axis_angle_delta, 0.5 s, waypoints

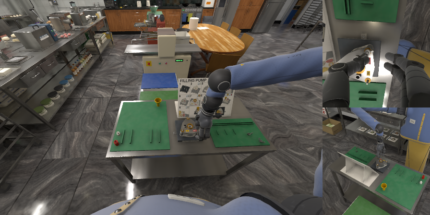R 502 -248 104, 0 0 -100, -100 -1 0, 41, tips 0 -30 176, 15 33 178, -15 33 178. Base. Camera 136 -9 719, 68 -2 -73, -3 -100 0

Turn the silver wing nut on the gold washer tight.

position: 0.4 -3.4 -0.1; rotation: 0.55 -0.73 0.41 0.1; gripper: 4.9; thumb: 0.0 -0.8 0.2; index: 0.0 0.0 0.0; middle: 0.0 0.0 0.0
base: 0.0 0.0 0.0
